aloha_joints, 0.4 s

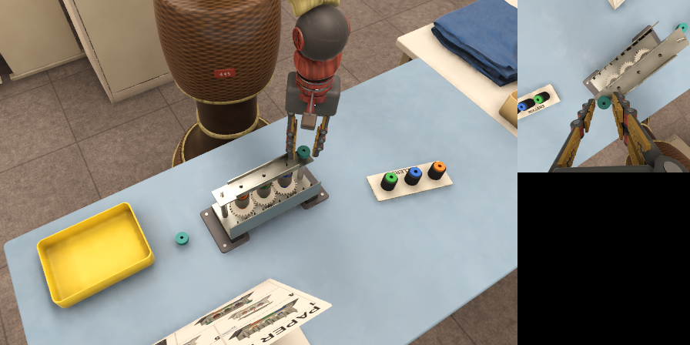R joints -15 19 31 89 0 40 -151, 589 149 147, 0 0 -100, -24 -97 0, 36. Torso joints 261. Base. Camera 1100 -5 817, -56 6 -82, 12 99 0
[-0.261, 0.339, 0.536, 1.561, -0.005, 0.700, -2.636, 0.27, 0.261, 0.000, 0.000, 0.000]

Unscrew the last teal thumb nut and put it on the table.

[-0.261, 0.341, 0.537, 1.555, -0.004, 0.707, -1.721, 0.27, 0.261, 0.000, 0.000, 0.000]
